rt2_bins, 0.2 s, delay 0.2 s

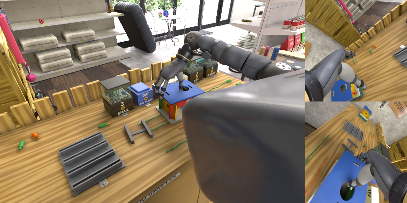R 587 -297 108, 0 1 -100, 11 99 1, 86, tips 16 -1 125, 21 101 126, 3 100 125, -13 99 121, -28 97 106. L 580 339 250, 0 0 -100, -100 0 0, 96, tips 15 12 123, 21 -106 124, 4 -106 125, -13 -107 122, -28 -104 102. Camera 91 129 501, 69 -46 -56, -57 -82 -3

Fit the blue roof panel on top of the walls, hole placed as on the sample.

0 127 126 124 128 128 132 66 126 128 128 128 127 128 129 128 129 128 128 128 128 128 128 128 128 128 128 128 128 0 128 128 128 128 128 128 128 128 128 128 128 128 128 128 128
